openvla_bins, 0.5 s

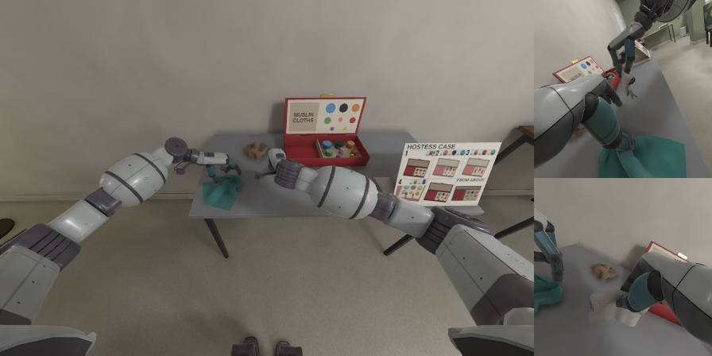R 22 -45 819, -13 36 93, 0 -93 36, 0, tips 21 46 155, 25 67 156, 9 56 78. L -176 -4 833, 34 65 68, -89 46 1, 53, tips 22 -8 153, 22 -108 155, 9 -54 93. Base. Head 0 48. Camera 732, 0 -67 -74

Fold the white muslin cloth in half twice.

128 124 131 128 128 128 0 128 128 128 128 128 128 128 128 128 128 128 128 128 128 128 114 128 128 128 128 128 128 128 128 128 128 128 128 128 128
